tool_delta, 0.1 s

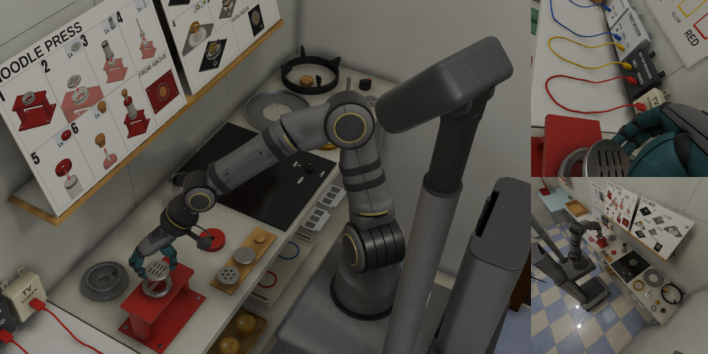R -225 1022 805, 0 100 0, -96 0 -27, 47, tips 13 8 105, 18 68 105, 3 68 105. Base. Camera 1186, 0 69 73, 100 0 0

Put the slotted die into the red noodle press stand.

R497505513500500500485t500514499i499490499m501495499 B500500500
